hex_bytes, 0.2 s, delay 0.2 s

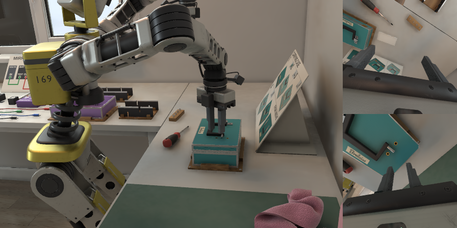R 109 419 1004, 0 100 1, 65 0 -76, 30. L 53 208 1387, -1 100 0, -3 0 100, 110. Base. Camera 552, -2 34 94, 100 6 0

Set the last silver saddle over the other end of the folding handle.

6219FE7E77EF80CAC1B95800800800800800800000800800800
